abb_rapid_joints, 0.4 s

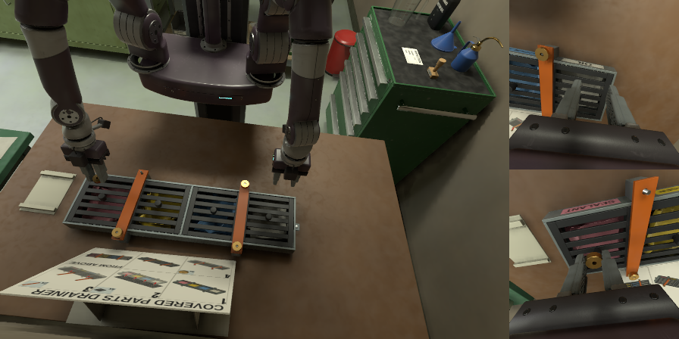R joints 15 13 47 101 41 6 -56, 422 -273 122, 26 -1 -96, 1 100 0, 27. L joints 15 14 37 103 0 26 -15, 383 278 156, 0 0 -100, 0 100 0, 42. Torso joints 815. Base. Camera 770 166 812, -53 3 -85, -8 99 8
T_ROB_R: MoveAbsJ [15.4,13.0,47.0,100.9,41.2,5.6,-55.6], vmax, fine, tool0;
T_ROB_R: g_MoveTo 27.0;
T_ROB_L: MoveAbsJ [15.5,13.7,36.8,103.1,0.0,26.4,-15.4], vmax, fine, tool0;
T_ROB_L: g_MoveTo 42.2;
Set_torso [815.1];
Set_base [0.0,0.0,0.0];

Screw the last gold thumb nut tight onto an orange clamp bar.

T_ROB_R: MoveAbsJ [10.6,-2.8,64.8,100.7,48.1,3.5,-57.8], vmax, fine, tool0;
T_ROB_R: g_MoveTo 17.1;
T_ROB_L: MoveAbsJ [15.5,13.7,36.8,103.1,0.0,26.3,-15.4], vmax, fine, tool0;
Set_base [0.0,0.1,0.0];
